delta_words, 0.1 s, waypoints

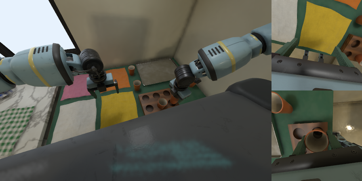R 255 484 299, 22 97 8, 41 -1 -91, 58. L -160 416 277, 0 100 0, 96 0 29, 110. Base. Camera 605, 0 81 58, 100 0 0

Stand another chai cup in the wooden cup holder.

R down 9 tipaway 0 close 3 L right 1 B500500500
